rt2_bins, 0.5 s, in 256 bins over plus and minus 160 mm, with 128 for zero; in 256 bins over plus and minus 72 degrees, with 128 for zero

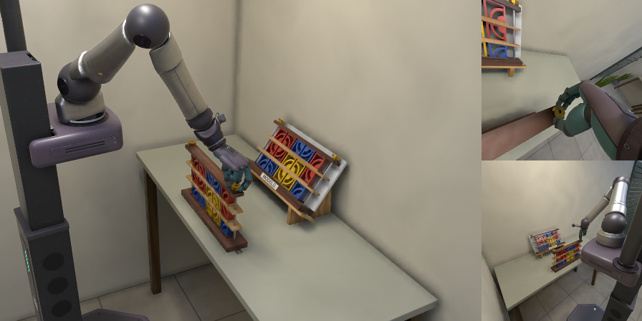R 412 -274 228, 1 0 -100, 57 -82 0, 21, tips 15 28 124, 24 64 125, 6 65 125, -10 43 56, -22 42 51. Base. Camera -317 -1326 960, 51 73 -45, 83 -56 4

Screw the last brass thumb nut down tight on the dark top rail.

0 128 129 127 128 128 28 238 128 128 128 128 128 128 128 128 128 128 128 128 128 128 128 128 128 128
